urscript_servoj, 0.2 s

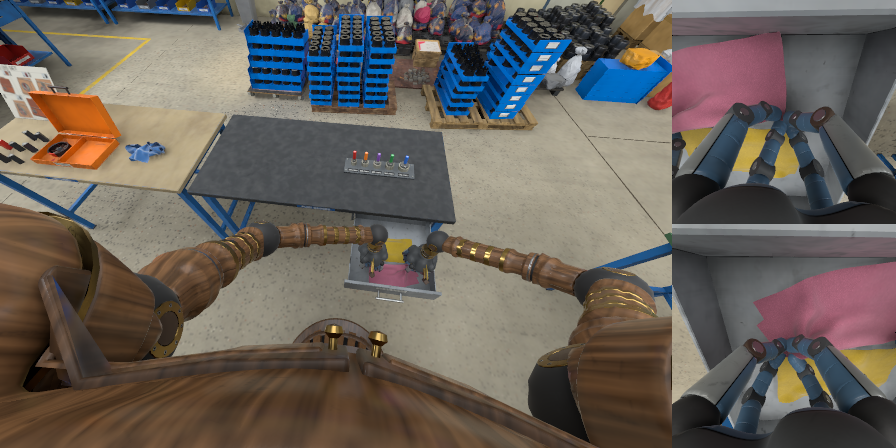R joints 60 62 -132 91 56 -53 7, 514 -296 713, -1 6 -100, 70 71 3, 7, tips 0 -4 178, 9 5 178, 0 22 173, -14 4 177. L joints 15 40 -99 76 42 -71 27, 509 -98 713, -1 -4 -100, -71 70 -2, 0, tips 0 12 177, 20 2 179, 2 -3 181, -10 2 181. Torso joints 515. Base. Camera 104 7 1743, 50 8 -86, 15 -99 0
servoj([1.0444, 1.0758, -2.3002, 1.5946, 0.9779, -0.9194, 0.1269]) # right
rq_move(246) # right
set_thumb([0.000, -0.004, 0.178]) # right
set_index([0.009, 0.005, 0.178]) # right
set_middle([0.000, 0.022, 0.173]) # right
set_ring([-0.014, 0.004, 0.177]) # right
servoj([0.2628, 0.6962, -1.7233, 1.3194, 0.7417, -1.2417, 0.4769]) # left
rq_move(255) # left
set_thumb([0.000, 0.012, 0.177]) # left
set_index([0.020, 0.002, 0.179]) # left
set_middle([0.002, -0.003, 0.181]) # left
set_ring([-0.010, 0.002, 0.181]) # left
set_torso([0.515])
set_base([0.000, 0.000, 0.0000])

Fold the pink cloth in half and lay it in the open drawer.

servoj([1.0087, 1.0594, -2.2692, 1.5273, 0.9987, -0.9069, 0.0909]) # right
rq_move(255) # right
set_thumb([0.000, 0.010, 0.169]) # right
set_index([-0.012, 0.000, 0.165]) # right
set_middle([0.000, 0.018, 0.170]) # right
set_ring([0.004, 0.000, 0.166]) # right
servoj([0.2267, 0.7119, -1.6912, 1.2429, 0.7670, -1.1963, 0.4313]) # left
set_thumb([0.000, 0.000, 0.170]) # left
set_index([-0.001, 0.000, 0.166]) # left
set_middle([0.000, 0.020, 0.166]) # left
set_ring([0.016, 0.000, 0.164]) # left
set_base([0.000, 0.000, 0.0001])
